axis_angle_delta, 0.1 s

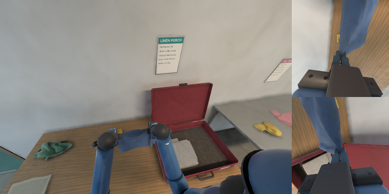R 501 -127 375, 59 8 -81, 81 -4 58, 8. L 505 108 374, 58 -1 -81, -81 1 -59, 8. Base. Head -12 38. Camera 115 -16 985, 77 -16 -61, -21 -98 0

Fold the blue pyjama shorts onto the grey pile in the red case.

right position: 0.0 -0.1 0.0; rotation: 0.29 -0.84 -0.45 0.1
left position: 0.0 0.0 0.0; rotation: 0.65 -0.70 0.29 0.2; gripper: 0.7
base: 0.0 -4.3 0.1
head: 0.1 0.0
